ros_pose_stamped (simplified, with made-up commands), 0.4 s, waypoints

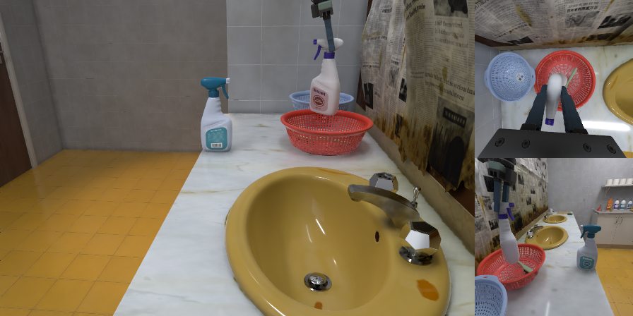R 254 532 1147, 10 27 -96, 63 -76 -15, 25. Camera 940 -419 1224, -72 59 -37, 64 77 -1
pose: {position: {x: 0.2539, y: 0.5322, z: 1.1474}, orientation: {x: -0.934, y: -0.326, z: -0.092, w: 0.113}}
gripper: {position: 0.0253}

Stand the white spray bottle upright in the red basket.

pose: {position: {x: 0.2555, y: 0.5528, z: 1.1481}, orientation: {x: -0.936, y: -0.319, z: -0.090, w: 0.116}}
gripper: {position: 0.0000}
